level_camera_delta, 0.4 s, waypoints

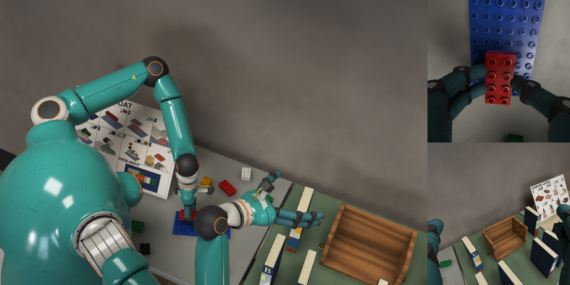R 238 903 804, 82 21 53, 53 4 -85, 126, tips 0 -75 146, 12 74 147, -12 74 147. L 0 1381 1139, 5 100 4, -6 4 -100, 25, tips 0 22 144, 12 -20 146, -12 -20 146. Base. Camera 1439, 4 68 73, 100 -6 0

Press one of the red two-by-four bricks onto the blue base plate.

R500500500 L498520497501499500485t500469484i500525490m500525490 B500500500
